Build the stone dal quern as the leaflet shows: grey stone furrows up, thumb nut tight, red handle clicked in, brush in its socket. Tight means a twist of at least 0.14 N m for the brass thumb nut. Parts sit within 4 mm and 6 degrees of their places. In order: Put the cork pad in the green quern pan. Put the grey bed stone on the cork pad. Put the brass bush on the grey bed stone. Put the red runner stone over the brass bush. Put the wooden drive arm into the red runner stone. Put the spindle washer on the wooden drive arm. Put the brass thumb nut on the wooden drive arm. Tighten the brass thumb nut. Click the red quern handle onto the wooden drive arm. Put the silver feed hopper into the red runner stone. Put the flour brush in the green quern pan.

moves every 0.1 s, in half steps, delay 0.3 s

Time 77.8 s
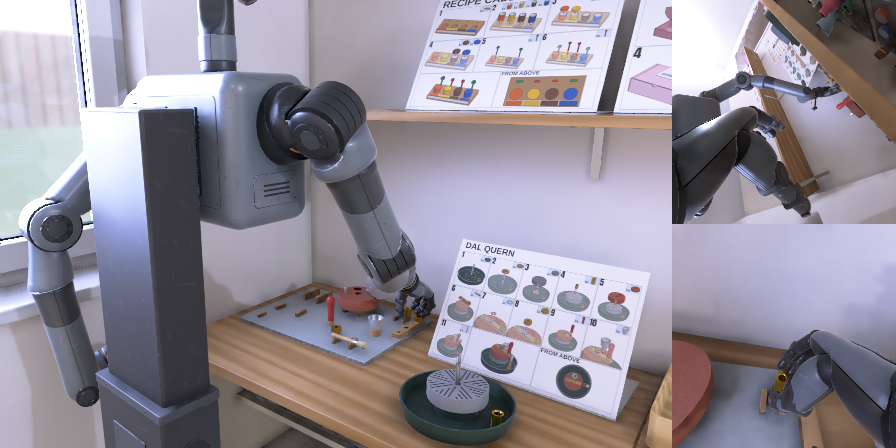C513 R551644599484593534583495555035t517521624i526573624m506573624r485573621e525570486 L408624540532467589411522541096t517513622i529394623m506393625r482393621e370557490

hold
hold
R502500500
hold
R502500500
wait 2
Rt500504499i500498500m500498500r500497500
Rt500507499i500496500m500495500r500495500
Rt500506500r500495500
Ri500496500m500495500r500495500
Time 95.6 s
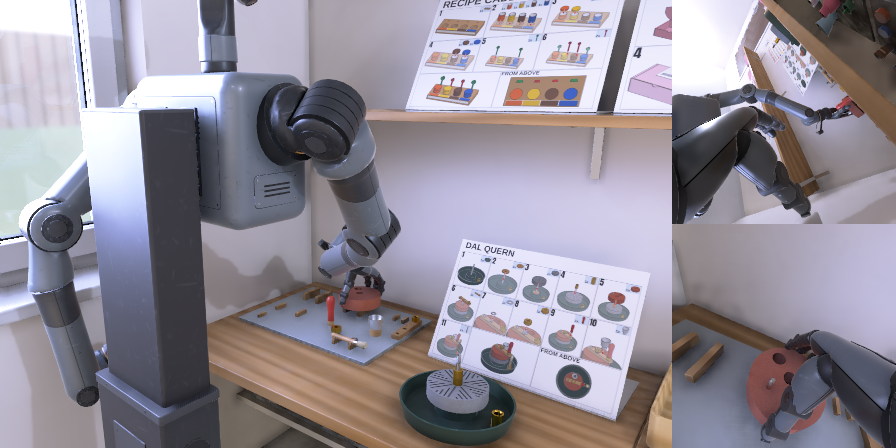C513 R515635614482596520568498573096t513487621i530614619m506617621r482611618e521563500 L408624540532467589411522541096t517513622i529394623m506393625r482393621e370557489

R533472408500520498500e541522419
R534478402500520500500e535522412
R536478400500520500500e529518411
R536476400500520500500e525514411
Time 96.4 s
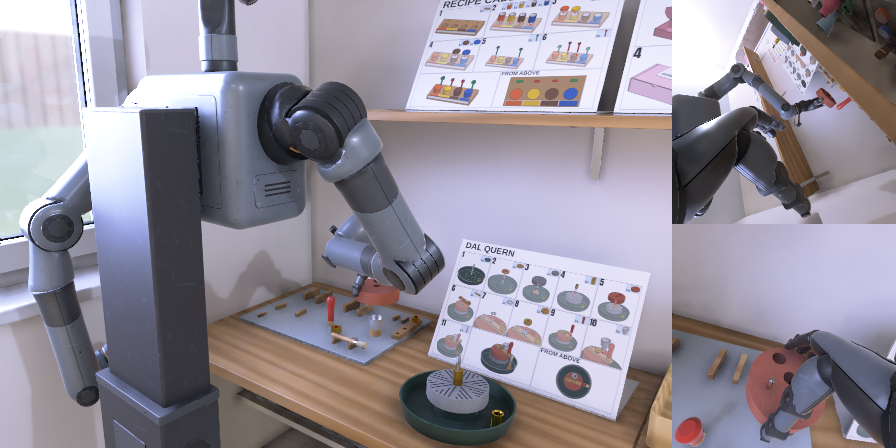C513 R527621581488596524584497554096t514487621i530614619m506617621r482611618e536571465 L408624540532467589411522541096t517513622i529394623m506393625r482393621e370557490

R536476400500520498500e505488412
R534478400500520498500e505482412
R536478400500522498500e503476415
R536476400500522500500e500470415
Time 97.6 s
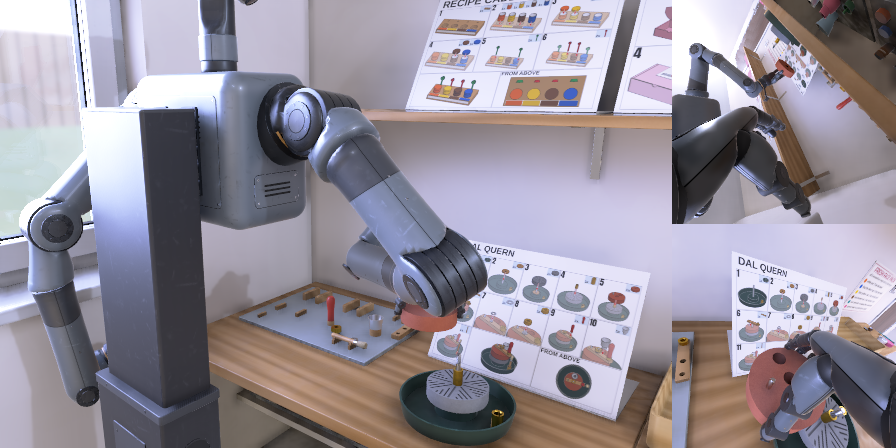C513 R551609515499596526600498509096t514487621i530614619m506617621r482611618e536550409 L408624540532467589411522541096t517513622i529394623m506393625r482393621e370557490

R524498432498516498500e489448465
R515516453498510498500e491472481
R509524476e491496493
R505524491e494508501
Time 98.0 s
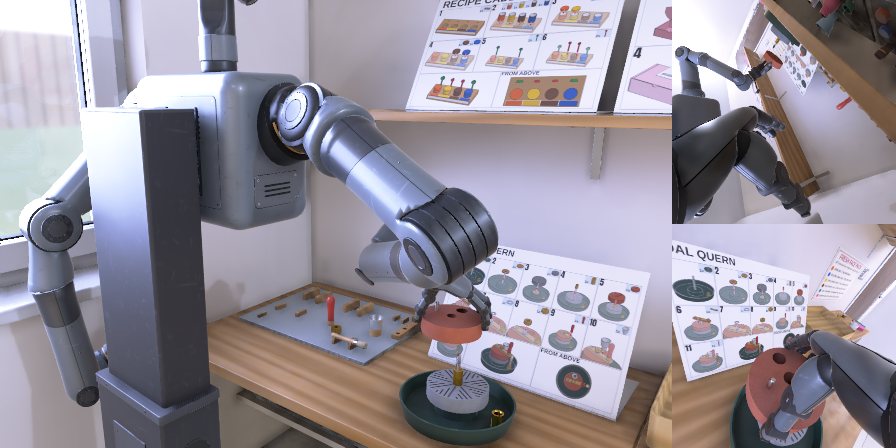C513 R559607495504596526600498495096t513487621i530614619m506617621r482611618e533535397 L408624540532467589411522541096t517513622i529394623m506393625r482393621e370557490

R500514498e498506502
hold
hold
hold
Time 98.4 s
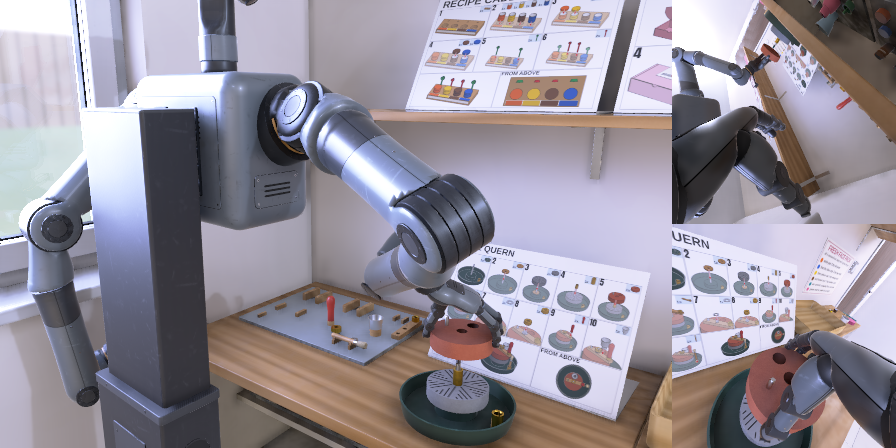C513 R560612491505597526600497492096t514487621i530614619m506617621r482611618e532535396 L408624540532467589411522541096t517513622i529394623m506393625r482393621e370557490

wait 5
R496494499
hold
hold
hold
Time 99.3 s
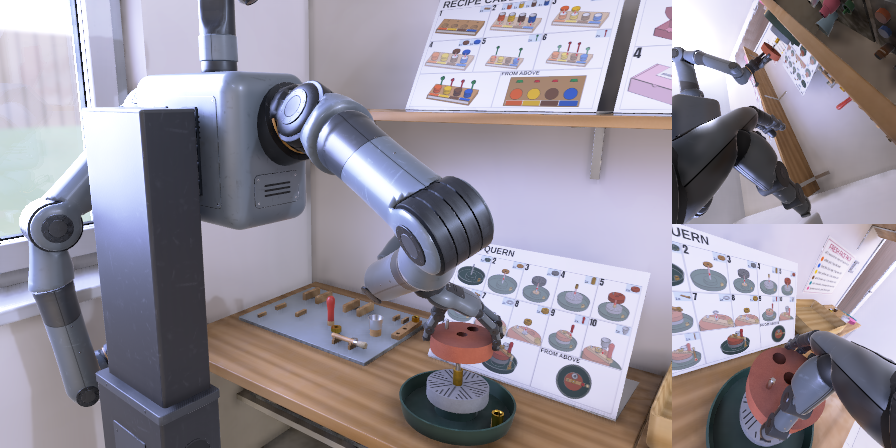C513 R560613491505597526600497492096t514487621i530614619m506617621r482611618e532535396 L408624540532467589411522541096t517513622i529394623m506393625r482393621e370557490

Re485510496
Re458530490
Re440542489
Re430548492
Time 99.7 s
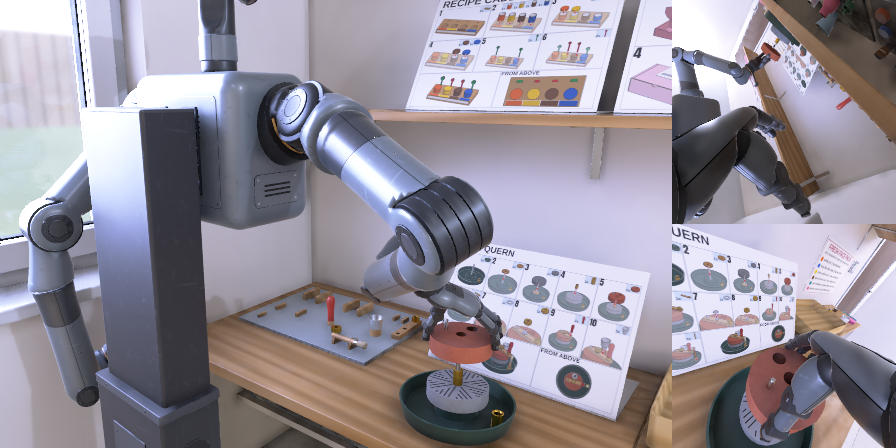C513 R560613491505597526600497492096t514487621i530614619m506617621r482611618e531536396 L408624540532467589411522541096t517513622i529394623m506393625r482393621e370557490

R498494500500500500500e425548497
Re424546503
Re423544509
R498496498e421542516
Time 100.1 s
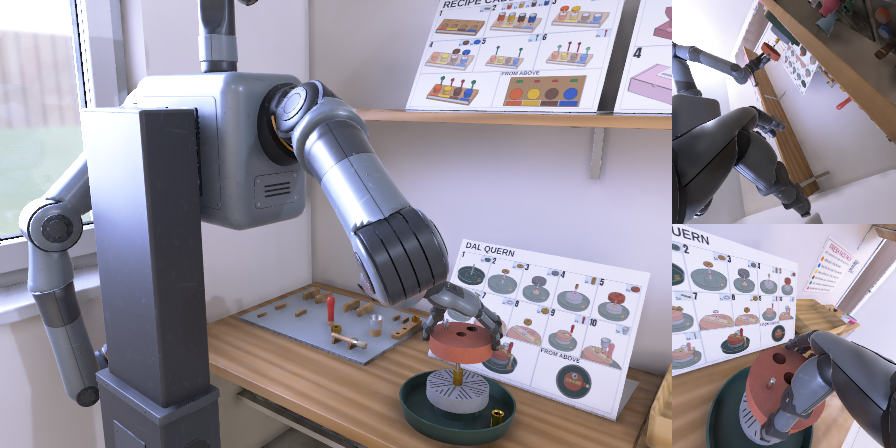C513 R560612491505597526600497492096t514487621i530614619m506617621r482611618e516546394 L408624540532467589411522541096t517513622i529394623m506393625r482393621e370557489

Re422540522
Re421538528
Re422536534
Re447524526
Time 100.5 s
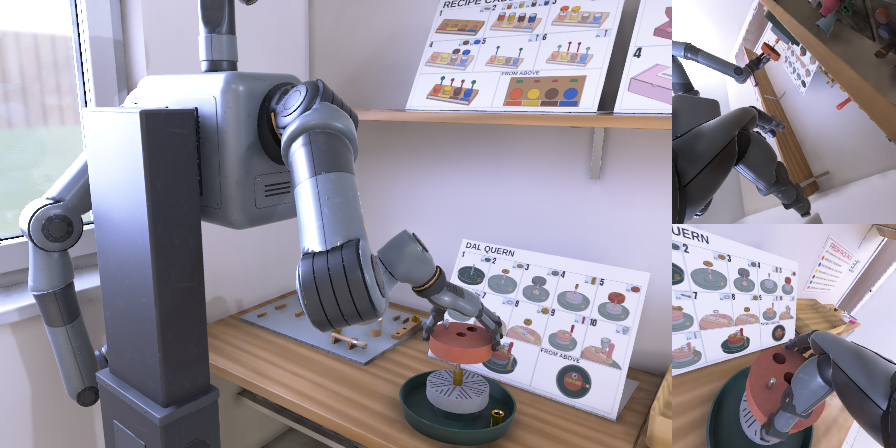C513 R560613490504597526600498492096t514487621i530614619m506617621r482611618e499556397 L408624540532467589411522541096t517513622i529394623m506393625r482393621e370557490

hold
hold
hold
hold
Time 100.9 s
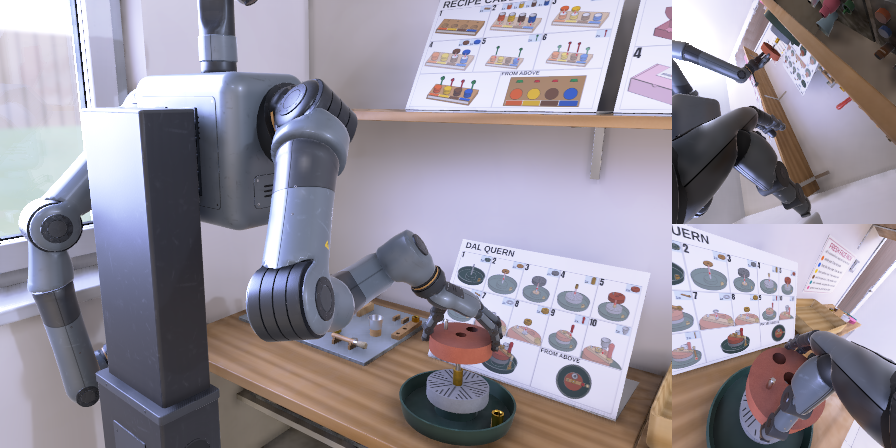C513 R560612491505597526600497492096t514487621i530614619m506617621r482611618e488561402 L408624540532467589411522541096t517513622i529394623m506393625r482393621e370557489

hold
hold
hold
hold
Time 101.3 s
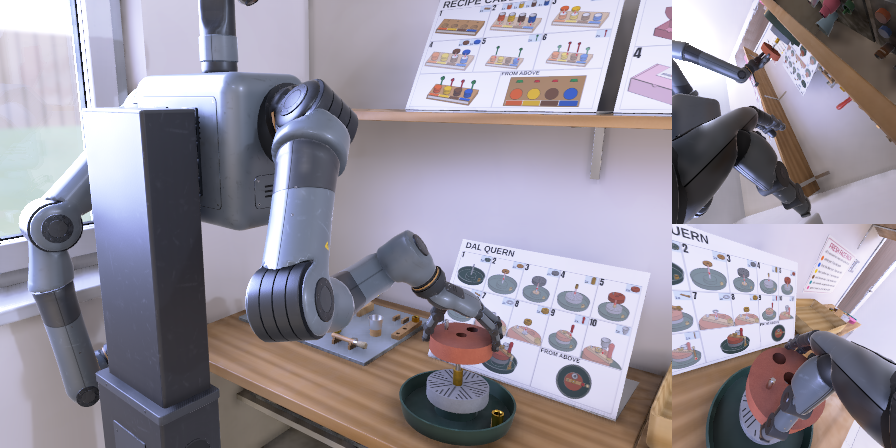C513 R560613490505597526600497492096t514487621i530614619m506617621r482611618e488561402 L408624540532467589411522541096t517513622i529394623m506393625r482393621e370557489

R496502499498496500500
R493512497498492498500
R493526497
R496532499
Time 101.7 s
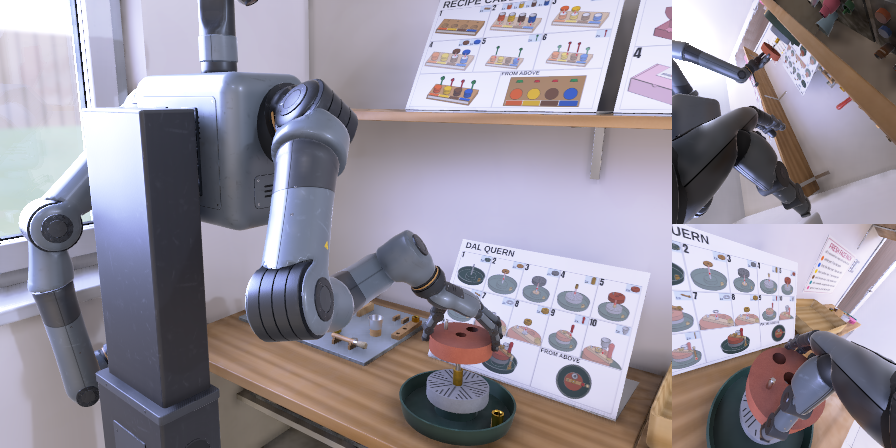C513 R560613491504597525600497493096t514487621i530614619m506617621r482611618e488561402 L408624540532467589411522541096t517513622i529394623m506393625r482393621e370557489

R498526500
R500516500
R500506500
hold
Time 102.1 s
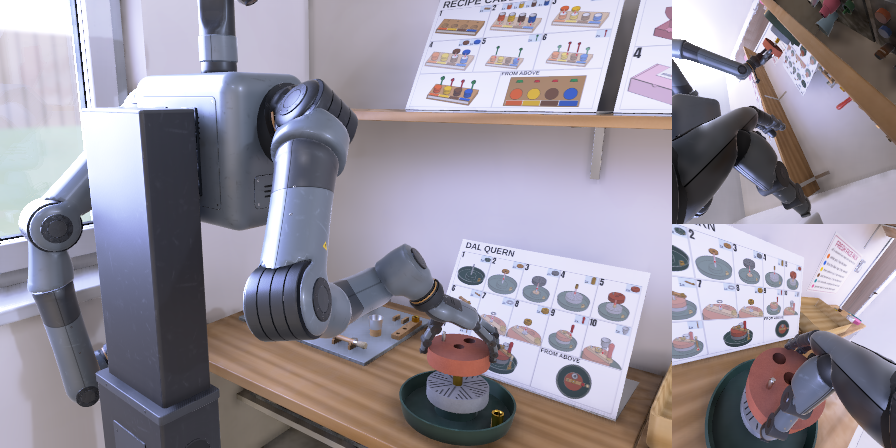C513 R559620490504597525600497495096t514487621i530614619m506617621r482611618e487561402 L408624540532467589411522541096t517513622i529394623m506393625r482393621e370557489

hold
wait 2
R500496498500498500500
R500498498
R498502498
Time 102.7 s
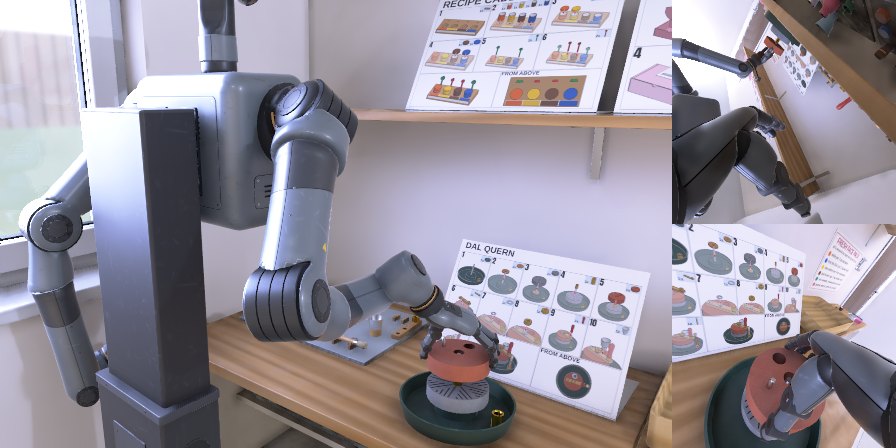C513 R559621490504597525600497495096t514487621i530614619m506617621r482611618e487561403 L408624540532467589411522541096t517513622i529394623m506393625r482393621e370557489

R498506500
R498506500
R500506500
R500506500
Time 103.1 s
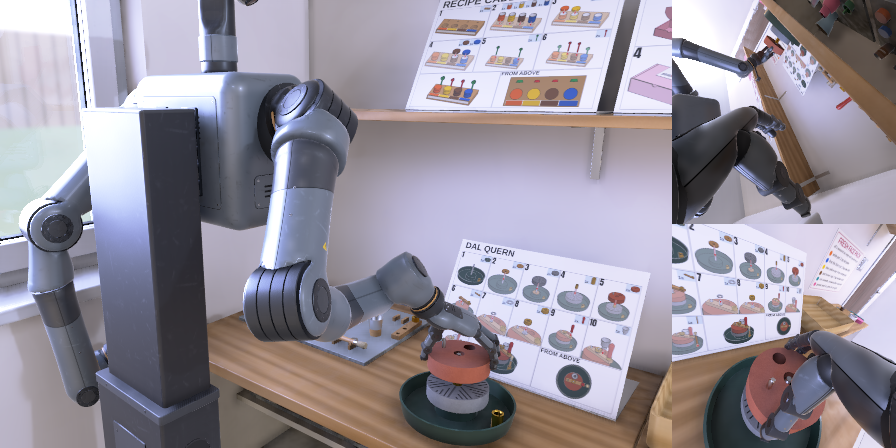C513 R559623490504597525600497496096t514487621i530614619m506617621r482611618e487561403 L408624540532467589411522541096t517513622i529394623m506393625r482393621e370557489

R500504500
R498504498
R498506498
R498506500e504500501
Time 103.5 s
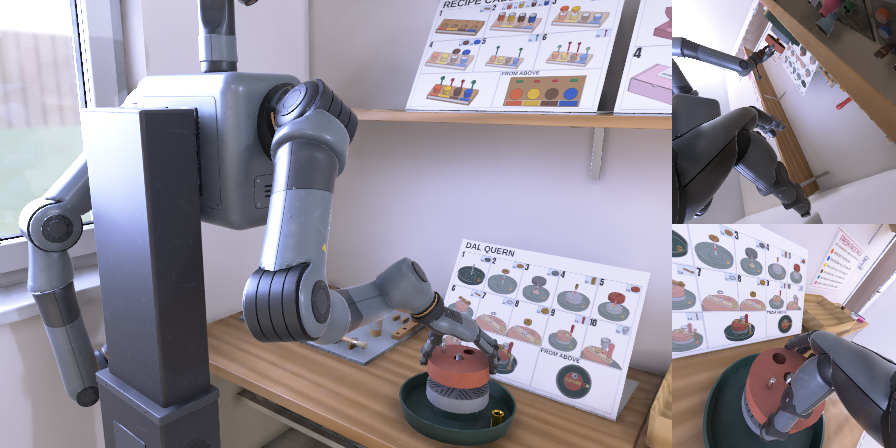C513 R559625490504597525600497496096t514487621i530614619m506617621r482611618e487562404 L408624540532467589411522541096t517513622i529394623m506393625r482393621e370557489

R498504500e504500501
R500506498e502502502
R500506498e500502502
R500504500500500498500e501502504
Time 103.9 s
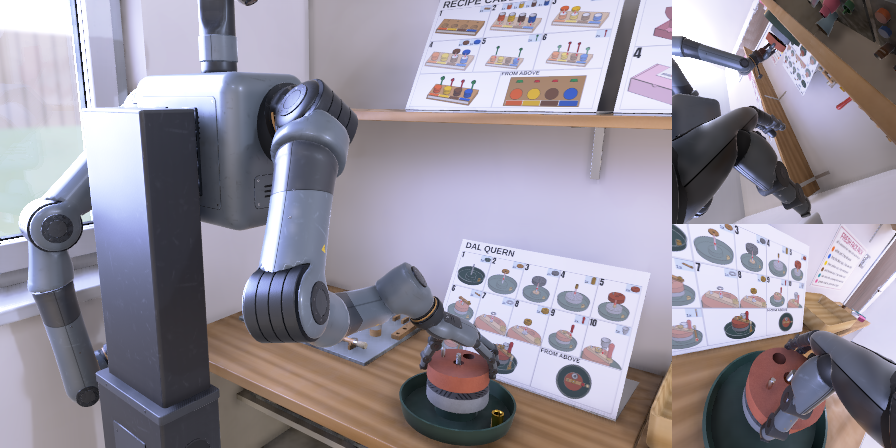C513 R559627490504597526600497496096t514487621i530614619m506617621r482611618e487562404 L408624540532467589411522541096t517513622i529394623m506393625r482393621e370557490

R498504500e501502504
R498504500e500502502
R498500500e500500502
Re500500502
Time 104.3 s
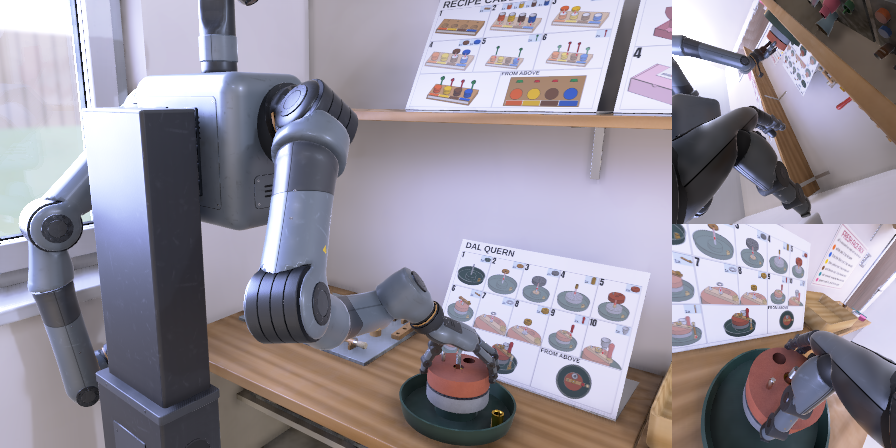C513 R559630490505597525600496496096t514487621i530614619m506617621r482611618e487563404 L408624540532467589411522541096t517513622i529394623m506393625r482393621e370557489

hold
R500494500
hold
hold
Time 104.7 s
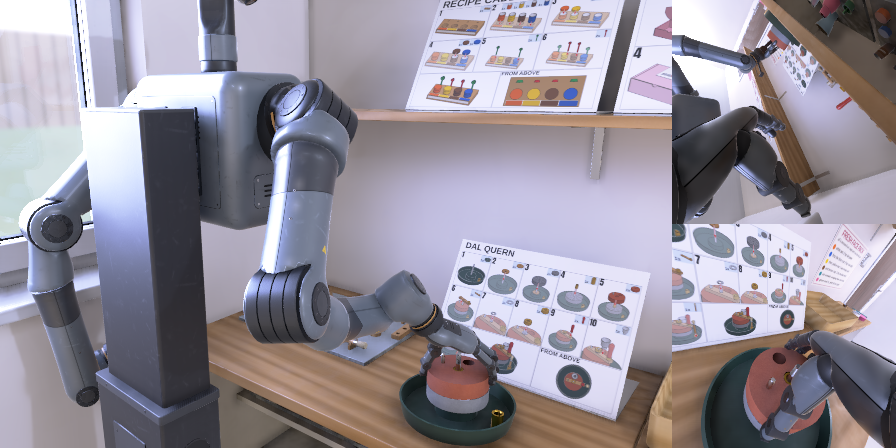C513 R559630490504597525600497496096t514487621i530614619m506617621r482611618e487563405 L408624540532467589411522541096t517513622i529394623m506393625r482393621e370557490

R498496498
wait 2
Rt502532505i499490504m500486503r501490503
R500500500t501514504i500496502m500494502r501493502
R500498500t500499500i500500499m500501500r500500499
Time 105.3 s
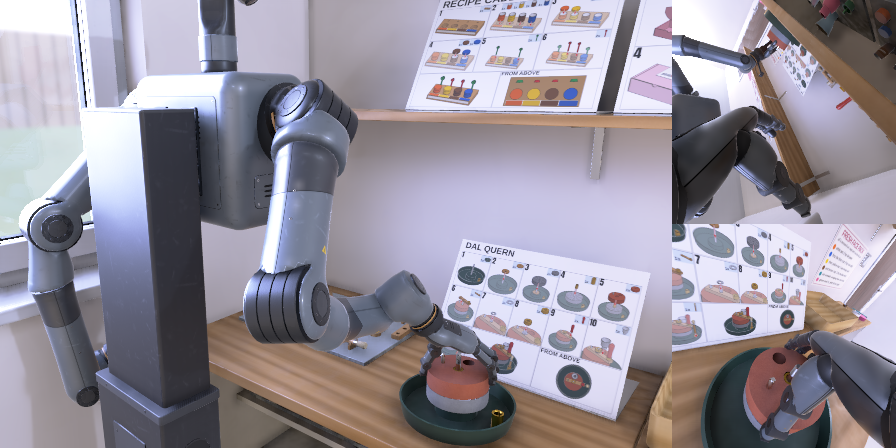C513 R559630490504597525600496496096t514487621i530614619m506617621r482611618e487563405 L408624540532467589411522541096t517513622i529394623m506393625r482393621e370557489

R500494500t499499500i500501499m500501499r500501499
R498482502t499499500i500502499m500502499r500502499
R499466504t499498500i500503499m500502498r500502499
R497454509t500497499i500504498m500504497r500504498
R496450511t502491494i501507494m500507493r499509494
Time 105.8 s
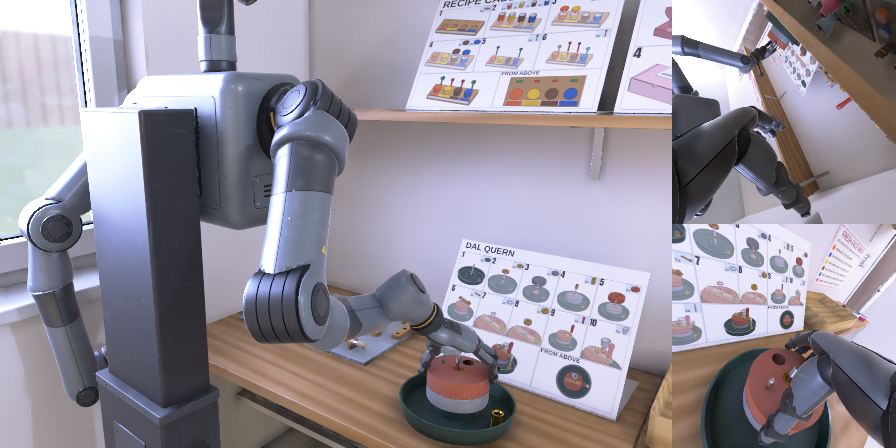C513 R559629490505597525600496496096t514484620i530616618m506619620r481613617e487563404 L408624540532467589411522541096t517513622i529394623m506393625r482393621e370557490

R497468509t503490494m500505495r499509494
Rt502490494i500503496m500502497
Rt501491495
Rm500499500
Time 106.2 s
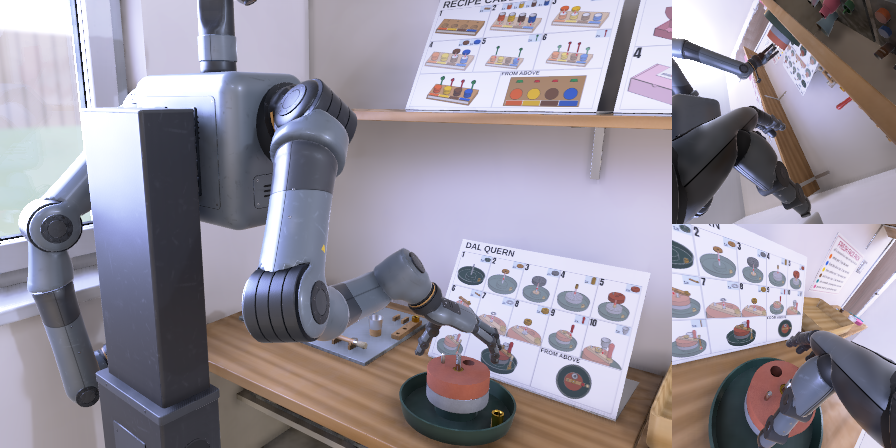C513 R559619492505597525600496496096t515479617i531623613m506625614r481621612e487562404 L408624540532467589411522541096t517513622i529394623m506393625r482393621e370557490

Rt501498498
hold
Ri500499501m500498500
Rt500503503i499495505m500485503r501491504
Rt500509507i499489509m500445497r504460506
Rt500514508i498485510m500430477r506426482
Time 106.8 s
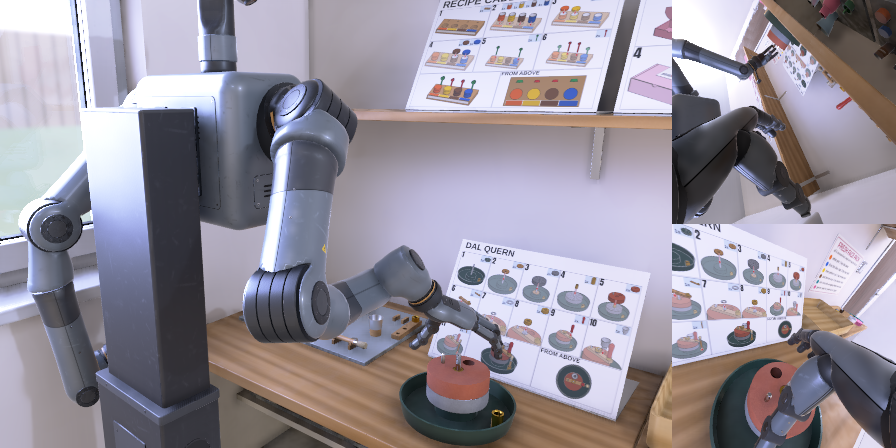C513 R559619492505597525600496496096t517470612i531623612m506624613r480623610e487562404 L408624540532467589411522541096t517513622i529394623m506393625r482393621e370557489

Rt500513506i498487507m500443462r505432458
Rm500474470r502462453
Rm500493486
Rm500498493
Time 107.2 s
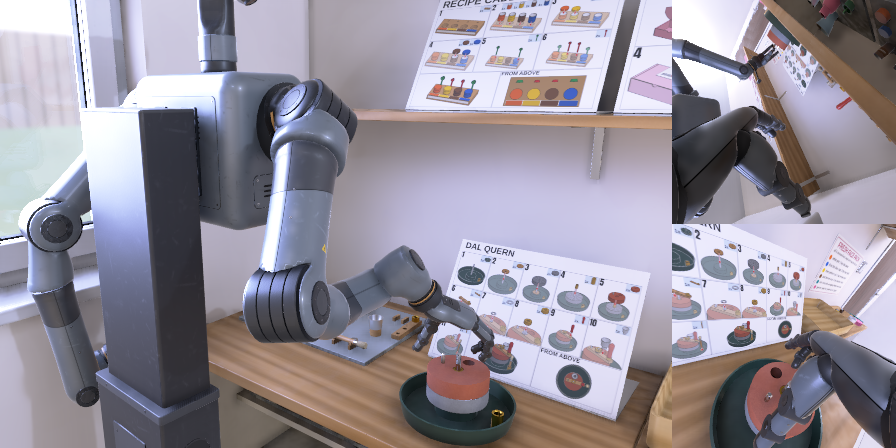C513 R559620492505597525600496496088t517481619i530611621m506559602r486561606e487562404 L408624540532467589411522541096t517513622i529394623m506393625r482393621e370557490

Rm500499495
R496484511498496500500t500506502i500495502e512498496
R486458528498488498500t500511502i499489502e524498496
R478438546496480499500t500512501i499489501
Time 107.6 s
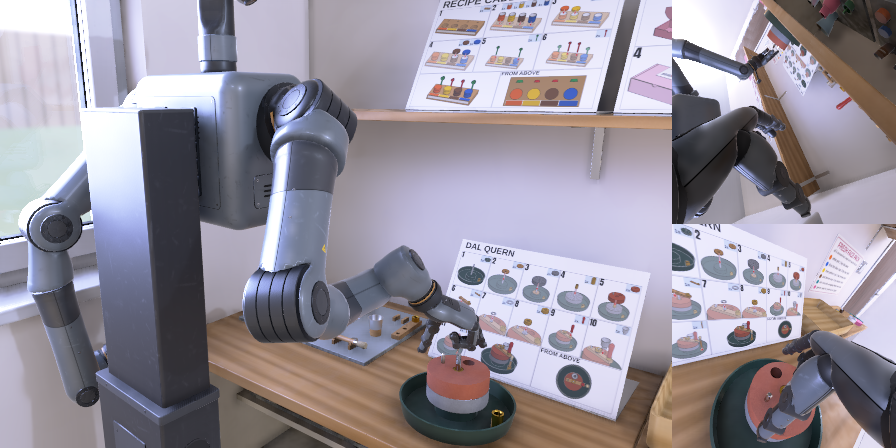C513 R559619492505597525600496496072t517487622i529606624m506545577r487540567e487562404 L408624540532467589411522541096t517513622i529394623m506393625r482393621e370557490

R476430556494474499500t500511499i499489498
R476430570491470497500t500510495i499491494
R478442582491468497500t500512488i499489488
R483458591491468497500t500512486i499488486
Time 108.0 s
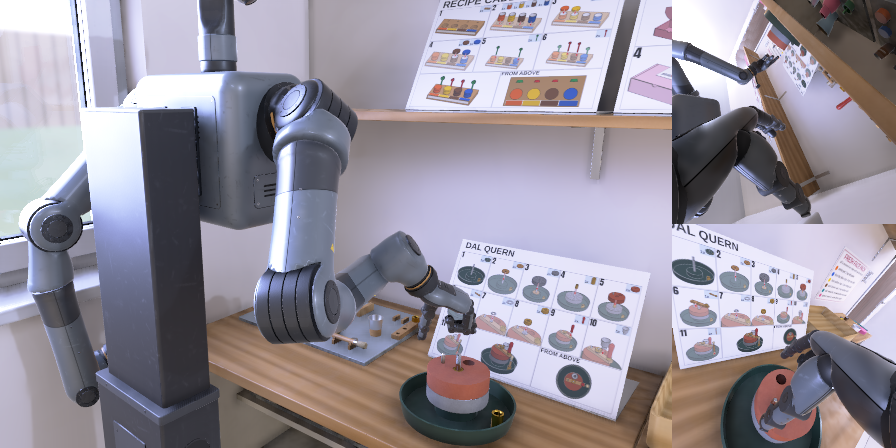C513 R556610499503597523600495507054t517499624i528594625m506544575r487540567e494563404 L408624540532467589411522541096t517513622i529394623m506393625r482393621e370557490

R488474597491468497500t500510489i499490490e576536574
R491490602491468497500t500501500i500498499m500500499e573532580
R497506604493470497500t500508499i499493497m500500497r500500498e563526584
R501520601496472499500t500502498i500499499m500499500r500501500e552518581
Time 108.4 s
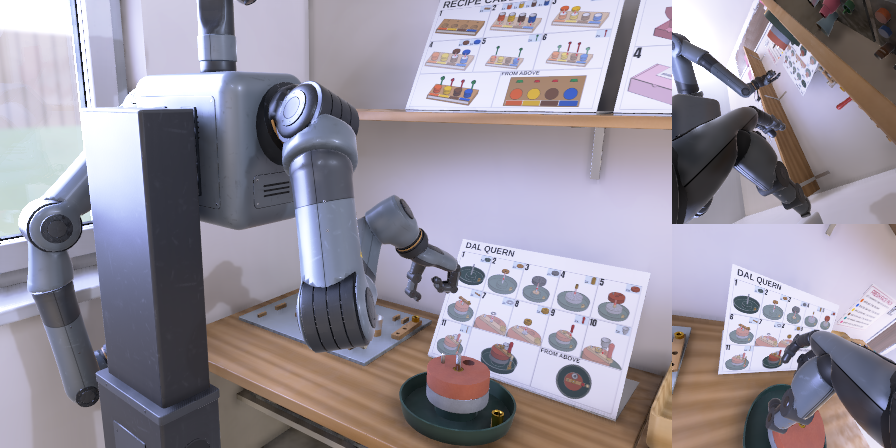C513 R551598517501598517595494531030t517514611i527578611m506544575r487540567e509571417 L408624540532467589411522541096t517513622i529394623m506393625r482393621e370557490

R502532597496474499500m500500501e544512578
R506540594496476499500r500500501e537508575
R508548592496478499500e531504574
R509552590496480499500e527500571
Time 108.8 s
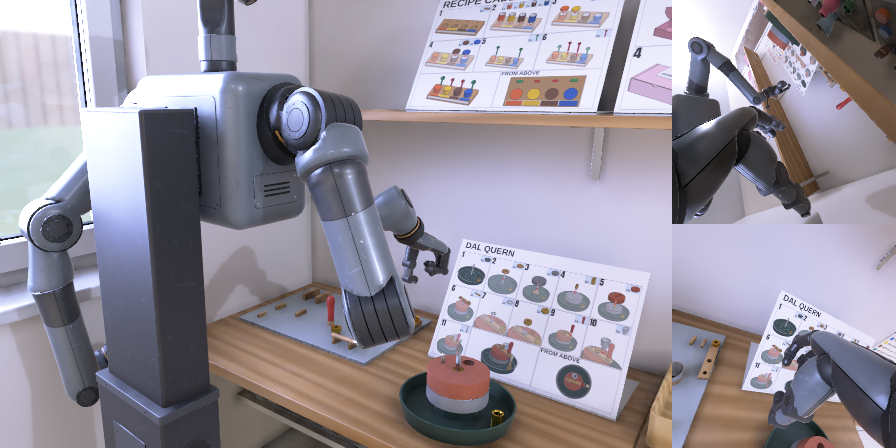C513 R550601539500599512586494551022t517520608i526573609m506544574r487540566e521575436 L408624540532467589411522541096t517513622i529394623m506393625r482393621e370557490

R511556585498482498500e522498569
R512560583498482498500
R512564581498482498500
R511564577498484498500
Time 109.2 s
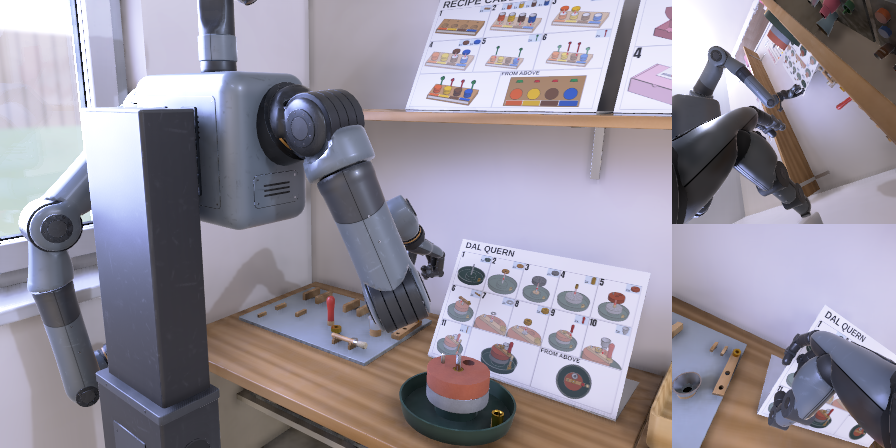C513 R552611559500600507576496565024t517518607i526574609m506544575r487540567e528576452 L408624540532467589411522541096t517513622i529394623m506393625r482393621e370557490

R513564573500486498500
R512558565500488500500
R510550553500490500500
R508540539500492500500
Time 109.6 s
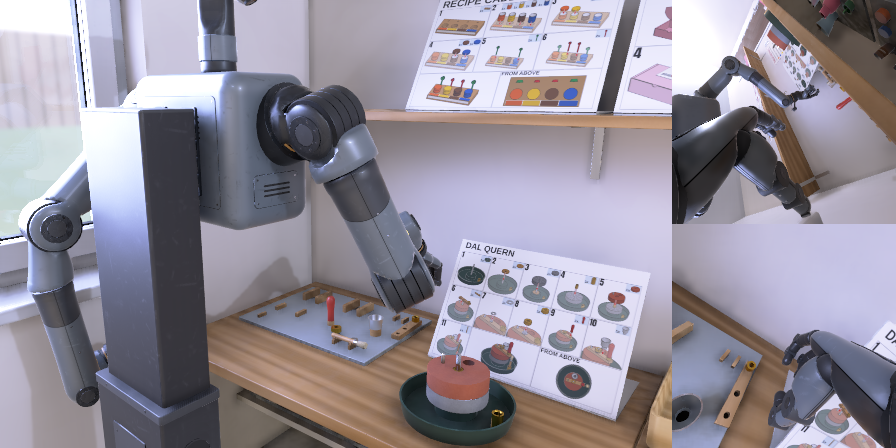C513 R555625577501600504567497575024t517518607i526574609m506544575r487540567e530573469 L408624540532467589411522541096t517513622i529394623m506393625r482393621e370557489

R504530528500494500500
R502518516
R501508506
hold
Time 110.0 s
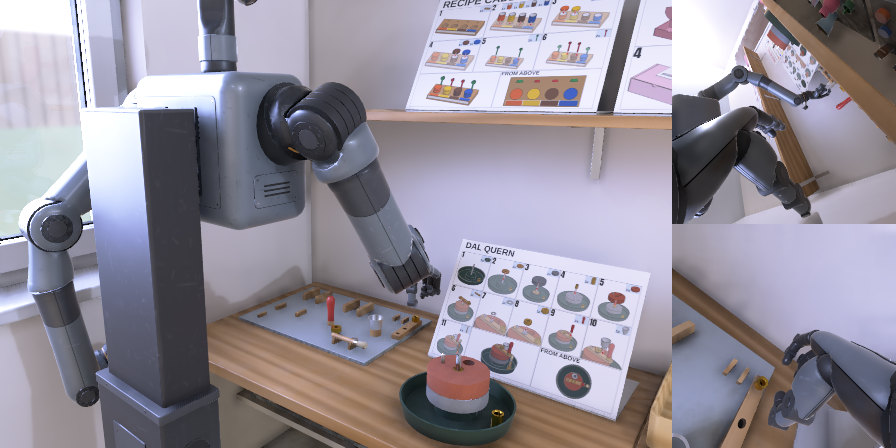C513 R557635588501600502561498580024t517518607i526574609m506544575r487540567e530570480 L408624540532467589411522541096t517513622i529394623m506393625r482393621e370557489

hold
hold
hold
hold
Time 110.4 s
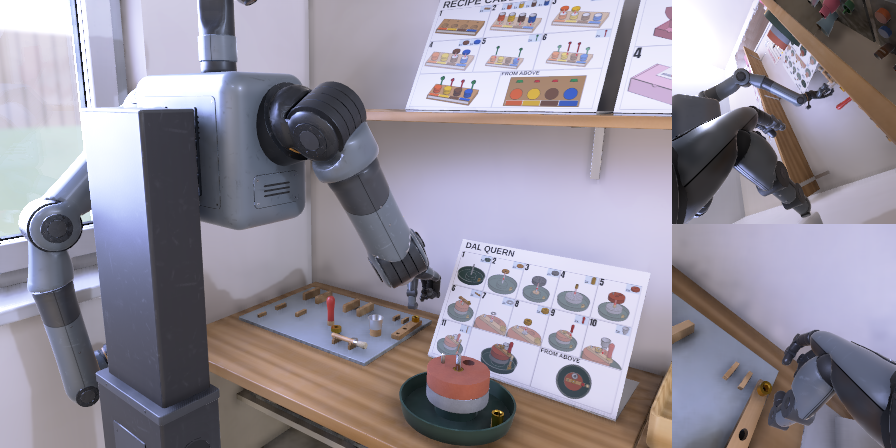C513 R557636589501600502560498580024t517518607i526574609m506544575r487540567e529570481 L408624540532467589411522541096t517513622i529394623m506393625r482393621e370557490

hold
hold
hold
R502502500
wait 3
R494516499500494500500t500505500i500495500
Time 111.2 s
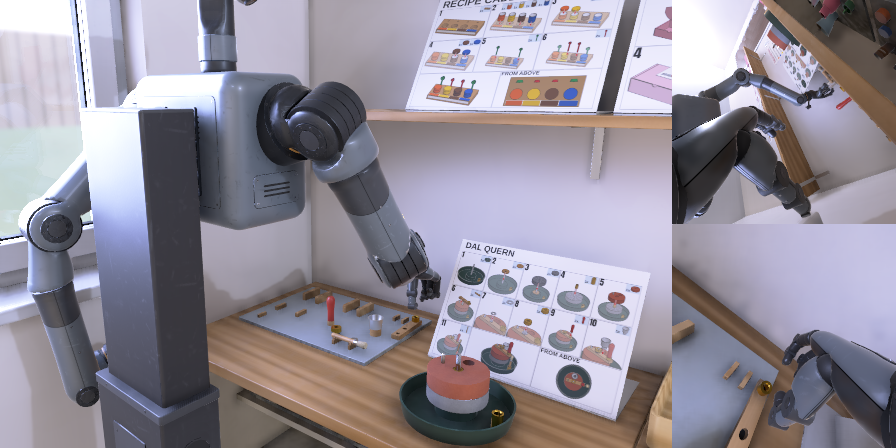C513 R557637589501600502560498580024t517518607i526574609m506544575r487540567e529570481 L408624540532467589411522541096t517513622i529394623m506393625r482393621e370557490

R490534498500488500500
R491544495500490500500
R496544499502494498500i500498499m500500499r500500499
R500534500t500499500i500499500m500499500r500500499
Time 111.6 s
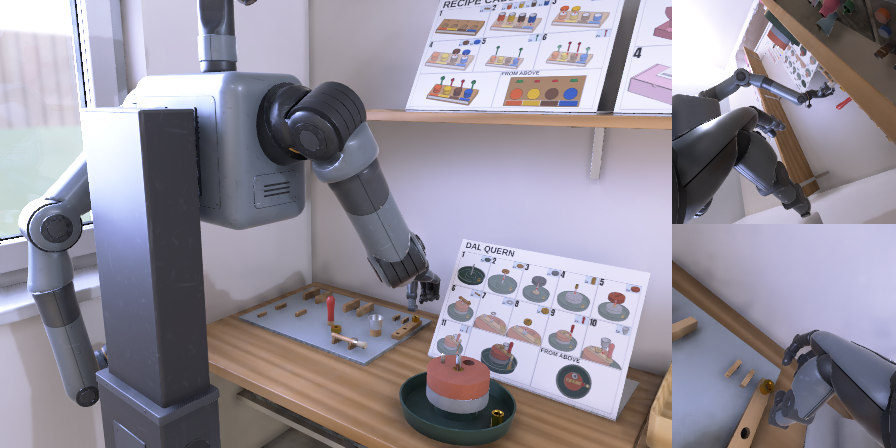C513 R556640589501600502557498582019t517522607i526571609m506544575r487540567e529570482 L408624540532467589411522541096t517513622i529394623m506393625r482393621e370557490

R500522500500500500500i500498500
Rt500504499i499494498m500500498r500500498
Rt500501500i500501500m500501500r500500501
hold
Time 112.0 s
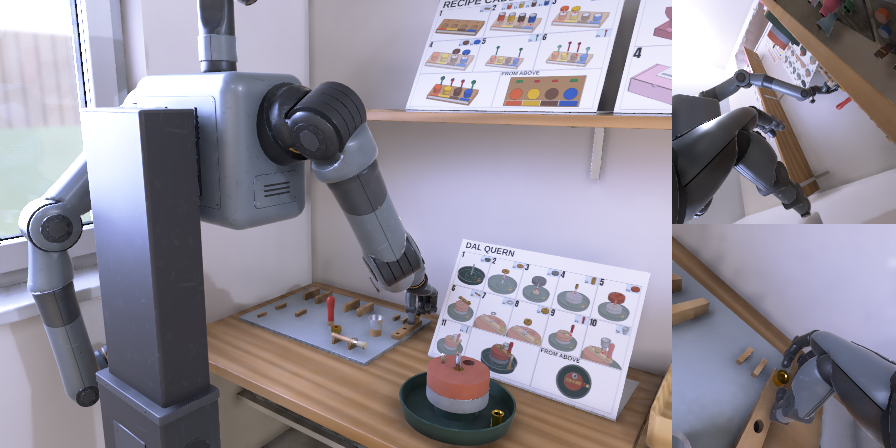C513 R556648589501600503554497584017t517522607i526569609m506543575r487540566e527570484 L408624540532467589411522541096t517513622i529394623m506393625r482393621e370557490

Rm500500501
R500500500
hold
Rt500502500i500497500
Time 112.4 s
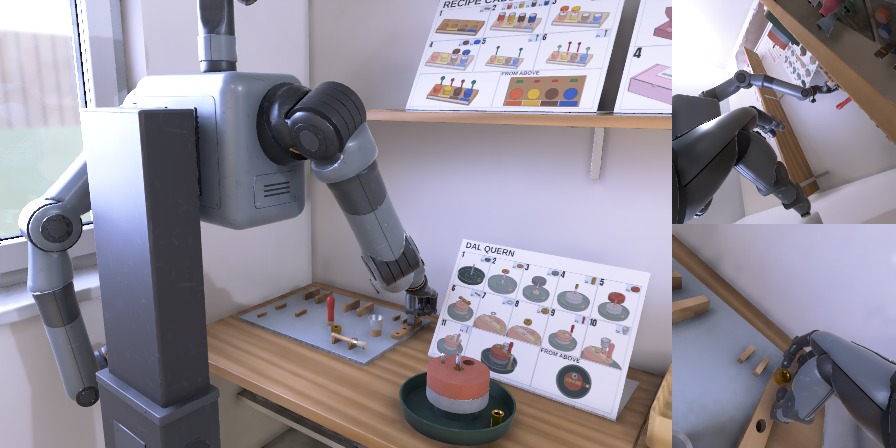C513 R556648589501600503554497584017t517524607i526569609m506544575r487540567e527570484 L408624540532467589411522541096t517513622i529394623m506393625r482393621e370557490

Rt500505500i500495500
hold
Ri500495500
Ri500495500
Rt500501500i500495500
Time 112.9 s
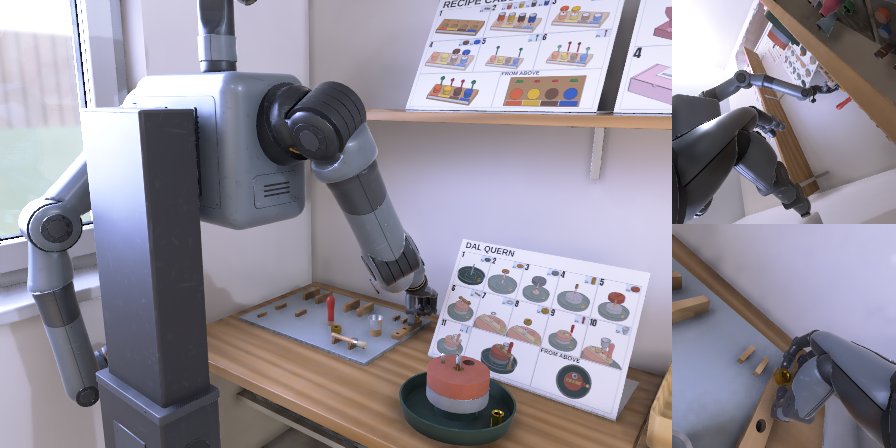C513 R556648589501600503554497584011t517527607i526565609m506544575r487540567e527570484 L408624540532467589411522541096t517513622i529394623m506393625r482393621e370557490

Rt500502500i500499500
Rt500500499i500498499
Rt501505498i500494497m500500497r500500497
Rt501509496i499490495
Rt501510496i499491495m500500497r500500497
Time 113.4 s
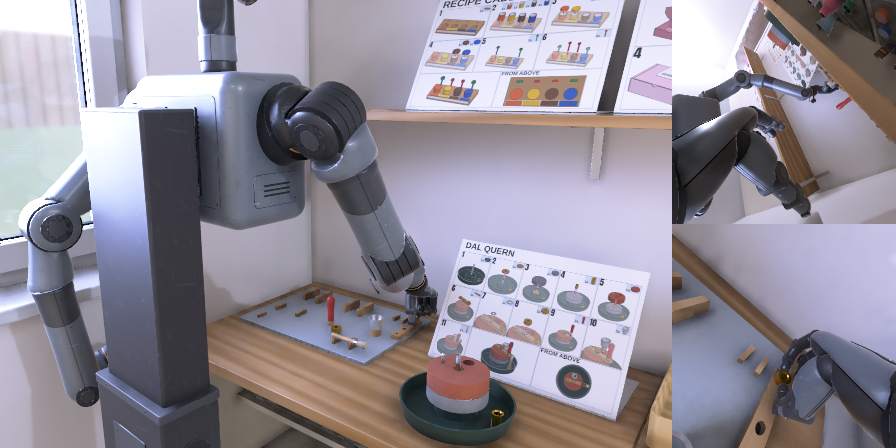C513 R556648589501600503554497584007t517529607i525560609m506544574r487540566e527570484 L408624540532467589411522541096t517513622i529394623m506393625r482393621e370557490

Rt501511496i499489495m500500497r500500497
Rt501507498i499492497m500500497r500500497
Rt501504499i499495498m500500497r500500497
Rm500500497r500500497
Rm500500497
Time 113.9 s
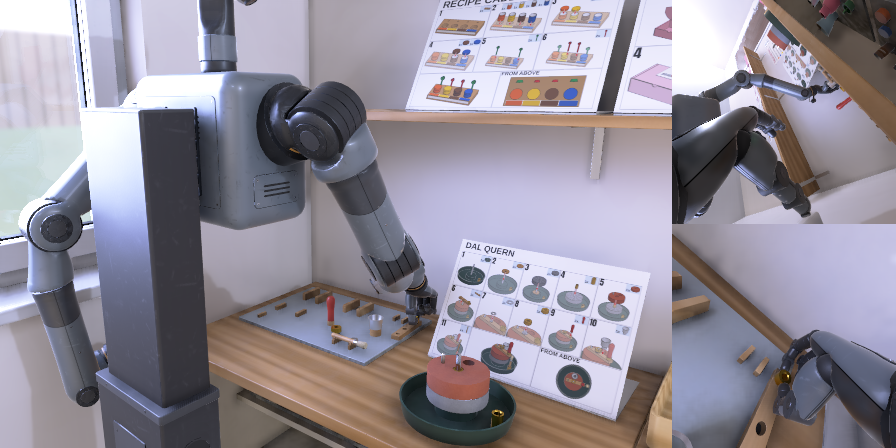C513 R556648589501600503554497584006t517530607i525560609m506544570r487540562e526570484 L408624540532467589411522541096t517513622i529394623m506393625r482393621e370557490

R500488500m500500497r500501497
R500474500
R500458500m500501498e520498483
R498446500m500501498r500501499
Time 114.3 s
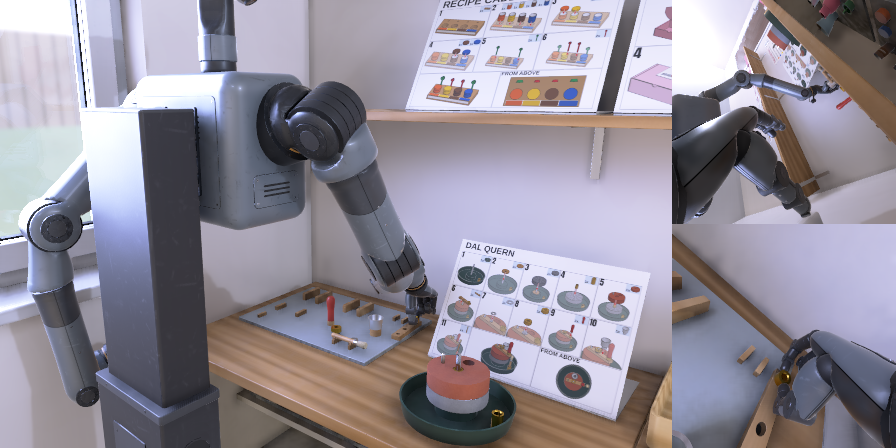C513 R556647589501600503554497584006t517529608i525560609m506544566r487541559e527570483 L408624540532467589411522541096t517513622i529394623m506393625r482393621e370557490

R486436500500504502500t502505498
R466434503500510502500t502507497i500494496r500501499
R441448509498518502500t502508497i500492496
R419472512498524502500t501509496e482502515
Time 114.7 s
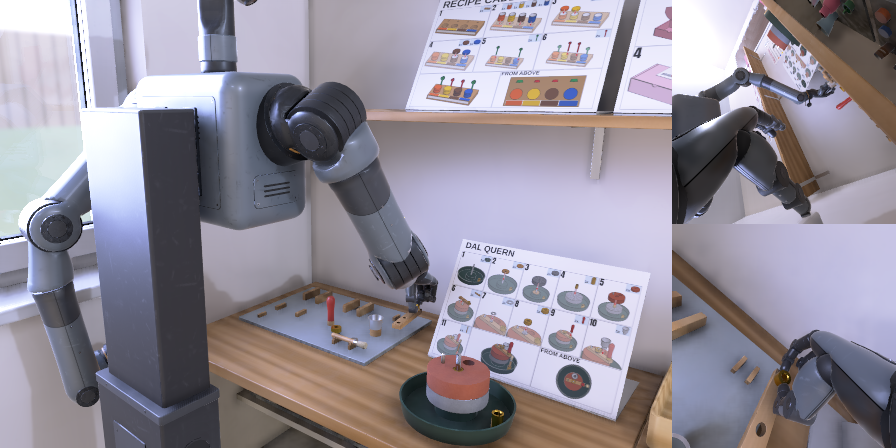C513 R554636589501600503556497583007t517529608i525560609m506545564r487542557e530570479 L408624540532467589411522541096t517513622i529394623m506393625r482393621e370557489

R413506511498528502500t501510496i499490495e489494524
R423536509500526502500t502511495i499489494e474498530
R451558507500516502500e466504527
R478566503
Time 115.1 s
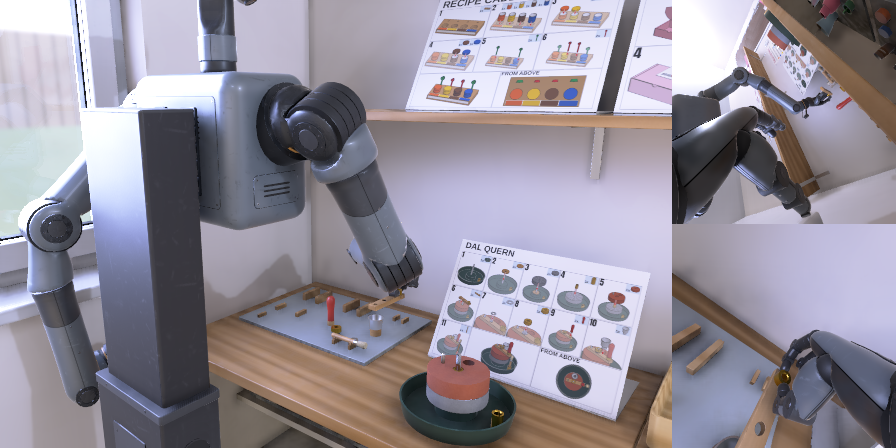C513 R539630591500600503569498573006t517530607i525560609m506545563r486542556e527571481 L408624540532467589411522541096t517513622i529394623m506393625r482393621e370557490

R494562501500502500500
R498550498
R500534500
R500522500
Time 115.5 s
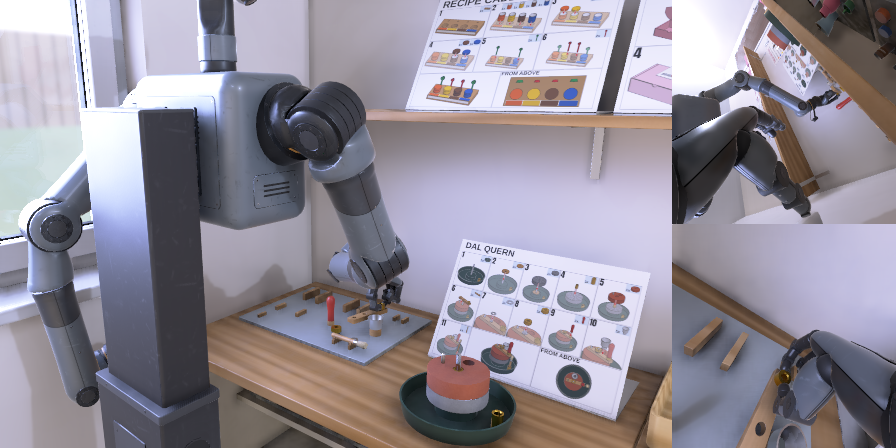C513 R532643592500600503574498567006t517530607i525560609m506545563r486542556e520572486 L408624540532467589411522541096t517513622i529394623m506393625r482393621e370557489

R498510500t502509496i499491495
Rt502508497i499492496
Rt502509496i499491495
Rt502510496i499490495
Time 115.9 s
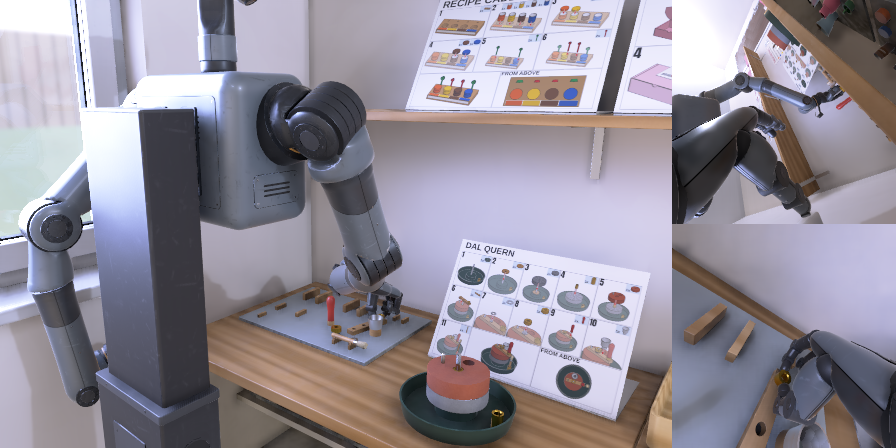C513 R532648592500600503574498567006t517530607i525560609m506545563r486542556e518571488 L408624540532467589411522541096t517513622i529394623m506393625r482393621e370557490

R500500500t502511496
hold
Ri499489494
hold
Rt502509496i499491495
R500502500t501504498i500496498
R500504498t500499500i500501500
hold
R500504500t500498500i500502500
Rt500497500i500502500
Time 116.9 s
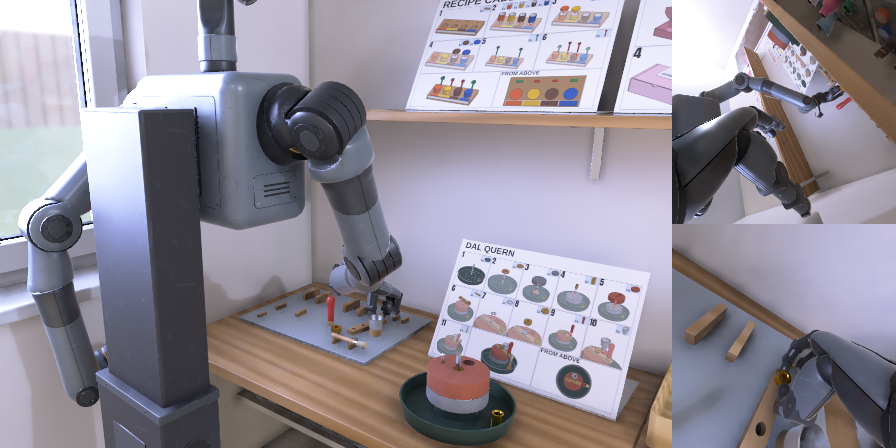C513 R532648592500600503574498567007t517529607i525560609m506545563r486542556e518571488 L408624540532467589411522541096t517513622i529394623m506393625r482393621e370557490

Rt500494502i501505500m500500501r500500501
Rt501493502i501508500m500499505r500499505
Rt501493501i501508500m500498507
Ri500503500m500499508r500499505
Rt500496501i500499500m500500506r500499505
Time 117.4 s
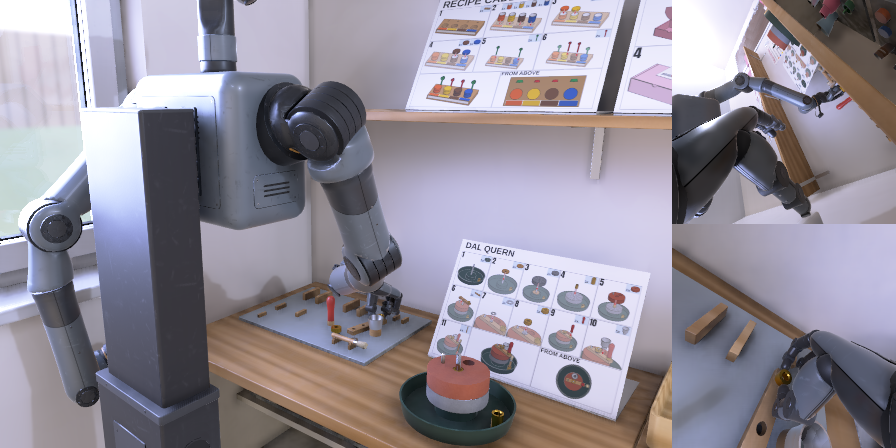C513 R532648592499600503574498567013t517525607i526566609m506545565r487542558e518571488 L408624540532467589411522541096t517513622i529394623m506393625r482393621e370557490

R500502498t500497501r500499505
Rt500498501m500500502
R500488498
R500470500t500499501m500500501r500500501
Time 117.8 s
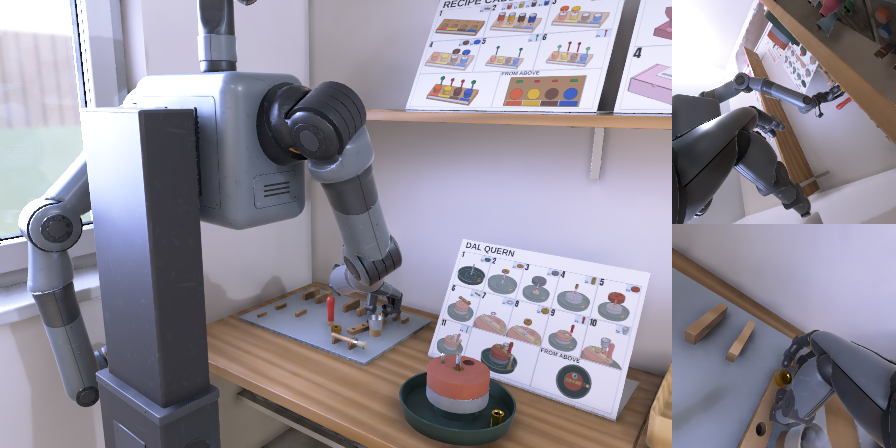C513 R532648592499600503574498567018t517522607i526569609m506544574r487540565e518571488 L408624540532467589411522541096t517513622i529394623m506393625r482393621e370557490

R500454500t500502501
R500446500t500504500
R502460500
hold
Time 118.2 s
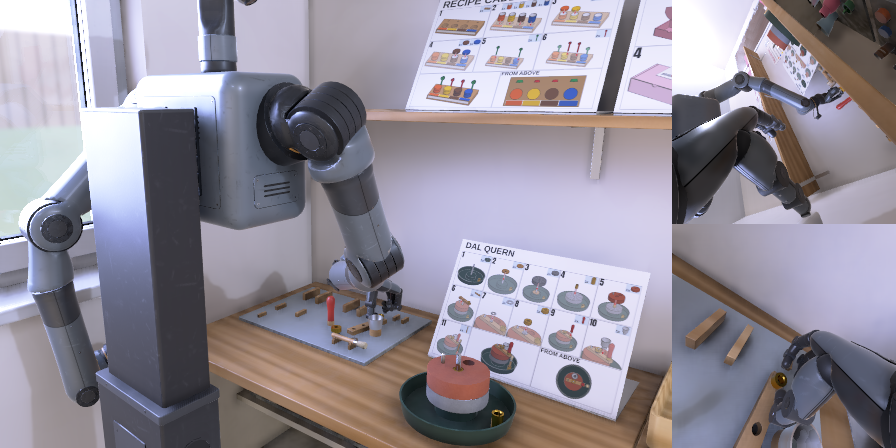C513 R532643592499600503574498567018t518521608i526568609m506544575r487540567e520572486 L408624540532467589411522541096t517513622i529394623m506393625r482393621e370557490

hold
hold
hold
Rt499497503i500506503m500501502
